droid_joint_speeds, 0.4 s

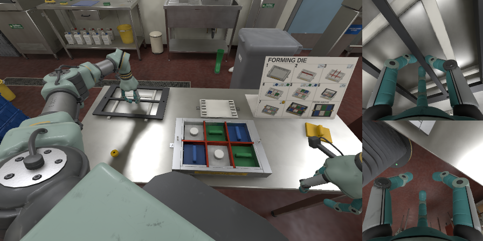R joints 114 49 -115 131 -109 89 -66, 373 -216 170, 0 0 -100, 47 -88 0, 48, tips 0 -32 146, 28 16 147, -28 16 147. L joints 67 62 -74 55 -125 96 -12, 495 597 28, 0 0 -100, 91 42 0, 20, tips 0 14 148, 17 -12 147, -16 -11 147. Torso joints 440. Base. Head 31 50. Camera 92 41 591, 55 33 -77, 51 -86 0

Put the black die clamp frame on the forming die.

[0.00, 0.00, 0.00, 0.00, 0.00, 0.00, 0.00, 0.66, 0.000, 0.000, 0.000, 0.000, 0.000, 0.000, 0.000, 0.000, 0.000, 0.03, 0.01, -0.01, 0.02, -0.01, 0.03, -0.01, 0.98, 0.000, -0.036, -0.021, 0.002, 0.020, -0.006, -0.008, 0.019, -0.003, 0.000, 0.000, 0.000, 0.000, 0.00, 0.00]
